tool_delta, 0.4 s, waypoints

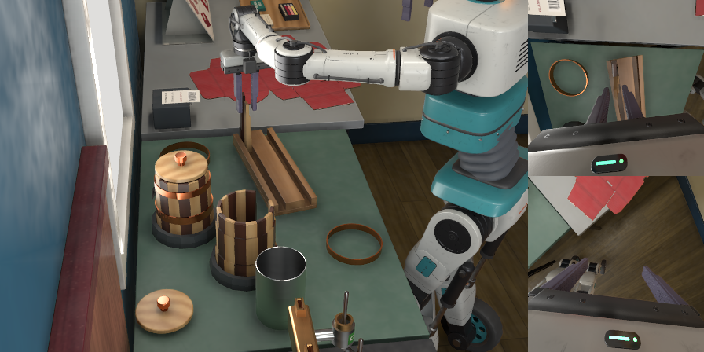R 463 809 2024, 0 100 0, 62 0 78, 128. L -45 969 1717, 0 100 0, 95 0 30, 30. Base. Camera 1130, 0 57 82, 100 0 0

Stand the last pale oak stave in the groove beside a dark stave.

L500500499500500500470 B500500500
